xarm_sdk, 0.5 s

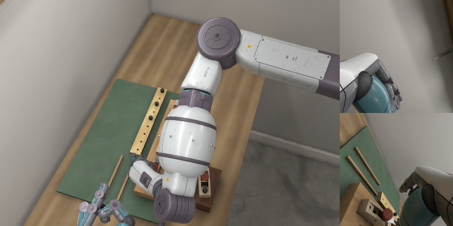R 611 -12 116, 7 -69 -72, 98 -8 18, 84, tips 21 -13 152, 21 128 153, 9 54 92. L 603 222 432, 34 -93 17, -94 -34 -1, 0, tips 29 -54 100, 26 -60 154, 8 -54 93. Base. Camera 369 444 1130, 22 -54 -81, -92 -38 1
right.set_servo_cartesian([610.7, -11.8, 115.6, 166.1, 42.4, 75.8])
right.set_gripper_position(599)
right.move_thumb(21.3, -13.3, 152.0)
right.move_index(21.5, 128.1, 153.3)
right.move_middle(9.0, 53.9, 92.4)
left.set_servo_cartesian([602.7, 221.6, 432.4, -3.0, -79.9, 112.9])
left.set_gripper_position(0)
left.move_thumb(29.4, -54.4, 99.8)
left.move_index(25.8, -59.9, 153.7)
left.move_middle(8.3, -54.3, 92.9)
base.move(0.0, 0.0, 0.0)

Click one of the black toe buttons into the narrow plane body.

right.set_servo_cartesian([610.3, -11.5, 169.8, 166.1, 42.4, 75.8])
right.set_gripper_position(452)
right.move_thumb(21.5, 2.5, 153.1)
right.move_index(21.6, 113.0, 154.5)
right.move_middle(8.9, 53.1, 91.8)
left.set_servo_cartesian([602.7, 221.6, 432.3, -2.9, -79.9, 112.9])
left.move_thumb(29.4, -54.8, 99.7)
left.move_index(25.7, -59.7, 153.9)
left.move_middle(8.4, -54.7, 93.1)
base.move(-0.1, -0.1, 0.0)
